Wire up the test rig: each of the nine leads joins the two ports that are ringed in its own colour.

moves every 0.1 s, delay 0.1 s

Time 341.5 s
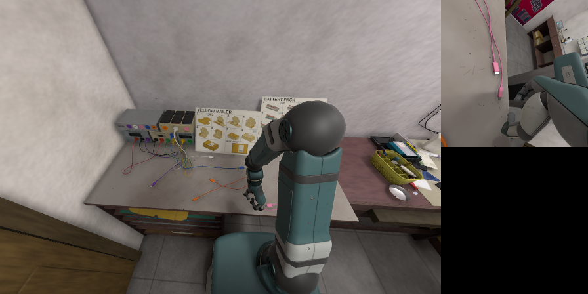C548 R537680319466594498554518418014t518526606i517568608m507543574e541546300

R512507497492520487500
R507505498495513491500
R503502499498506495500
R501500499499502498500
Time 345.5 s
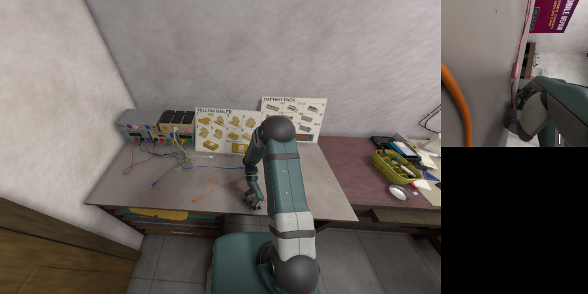C548 R536691318451566443573495432002t518534606i518558608m507545565e541574329

hold
Rt501502499i501496498m500499501
R499500500500500500500t501507496i502491495
Rt502513494i503486492
R499499500t502514493i503485491m500501499
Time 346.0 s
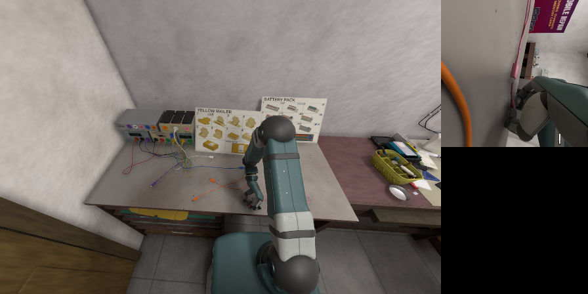C548 R536691318451566443573495432002t518534606i519558607m507544566e541574329

R500493500501500501500i503486492m500501498
R500483501502499503500t501513494i503487493m500501497
R498468503505495508500t500508496i502491496
R495457506509490514500t500507496i502493496
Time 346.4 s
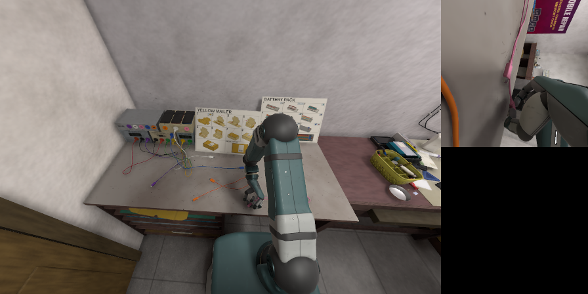C548 R536687318450566443574499433002t518534607i518557608m507545564e541571327

R493455509513486520500t500508496i502492495
R492459511516482523500t500510495i501490494
R491466513517479523500t501511494i502489493
R490471513516477521500t501513493i502487492
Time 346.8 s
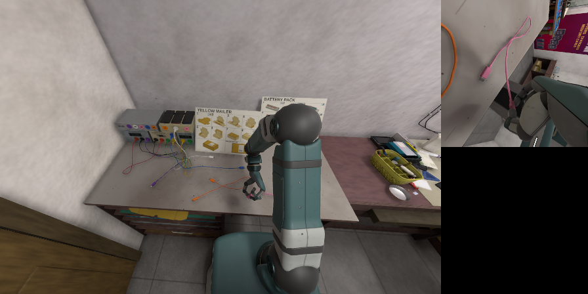C548 R533669322444562445582532453002t518534607i518557608m507545563e541555312

R488476515516476520500t501514492i502486491
R486480517516474518500t503516491i497486490
R485483518515473517500t503512494i498489493m500500499
R484486519515472515500t502508496i500492495
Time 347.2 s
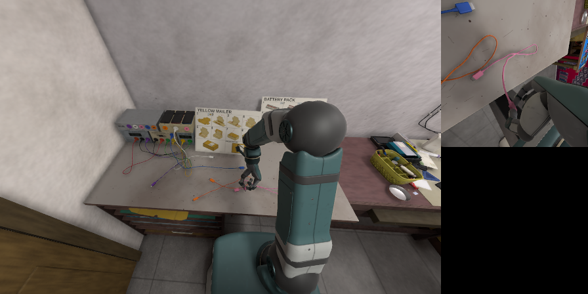C548 R527660328448560439579561493002t517534607i519557608m507545563e540546298

R484488520515472514500t501507496
R483489520515471513500t501508496
R482490521515470512500t501507496
R481491521515470511500i502493496
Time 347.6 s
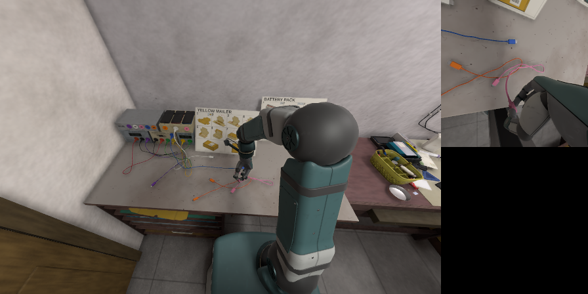C548 R520655336463565434560572536002t518534607i518557608m507545562e539542292

R481491521515470509500t501509495i502491495
R481492522515470508500t500511495i502490494
R480492522516469507500t501512494i502488493
R479493522516469506500t501514493i503487492
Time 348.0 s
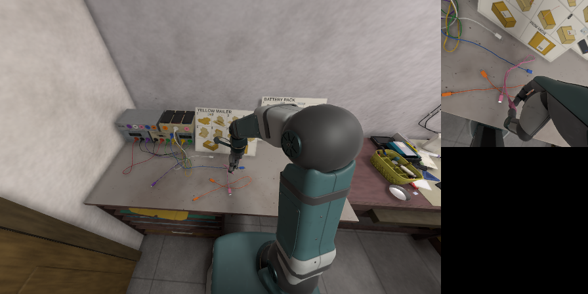C548 R513652345482575436527566570002t518534607i519557608m507545562e537541288

R477494521516469505500t501516491i503486490
R477495521517469504500i503485490
R476495522517469503500
R475494522518470501500i503485490
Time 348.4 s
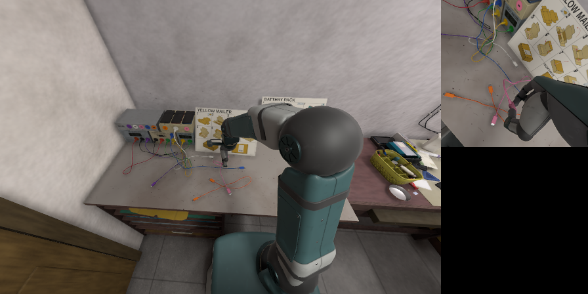C548 R505650354503588452488548587002t518534607i519557608m507545562e535540286

R473495523518470500500
R472496523519470499500
R471497523520471498500
R470497524520471498500
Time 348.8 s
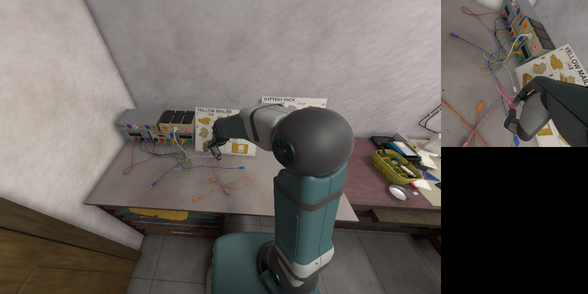C548 R495648365518596481450526583002t518534607i518557608m507545562e533541286

R469498525521472497500
R467499526522473496500
R465501528523473495500
R463502530523474494500
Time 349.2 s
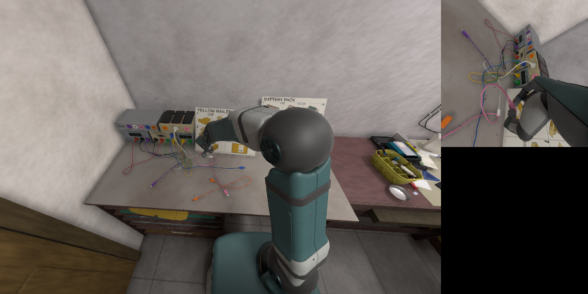C548 R482647377524595518422508562002t518534607i518557608m507545562e529542289

R462505531523476494500
R461507532522479494500
R461508532521481494500
R461509533521483494500
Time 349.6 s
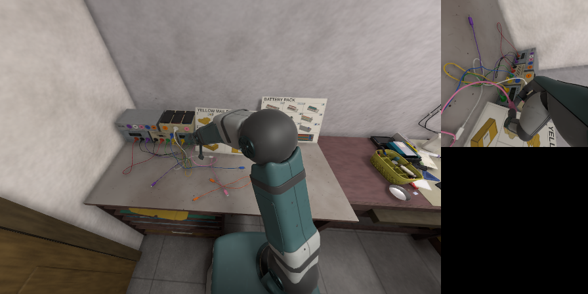C548 R467649392521582554406501535002t518534607i518557608m507545562e521548296

R462511535520485494500
R464512537519488494500
R468513540516491495500
R474513540514493496500
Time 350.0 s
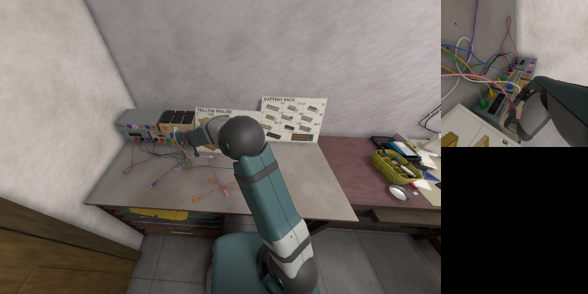C548 R452652408515562577401503516002t518534607i518557608m507545562e512559306

R484511533509496497500
R493509523505499499500
R498505511
Rt501515492i503486491
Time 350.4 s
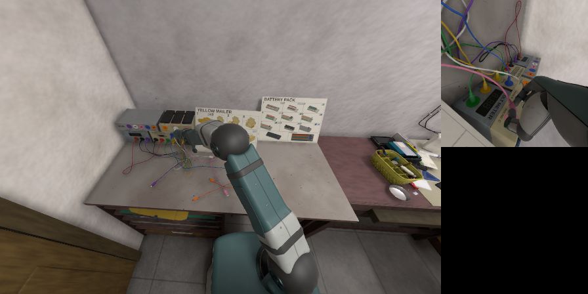C548 R446656420513552584401505513002t518534607i518557608m507545562e507570315

Rt500510495i502490494
R500500500t500507496i502493496
hold
hold
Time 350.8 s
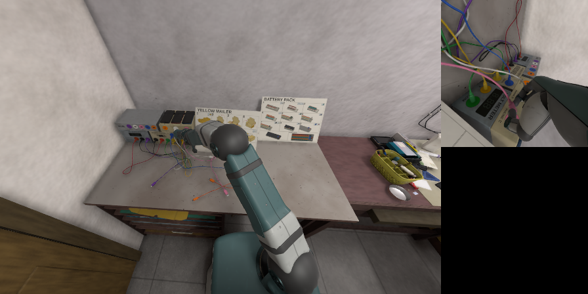C548 R446656421513552584401504513002t518534607i519557608m507545562e506571316

hold
hold
R502501503497502501500
R503502507495503502500t501508496i500492495
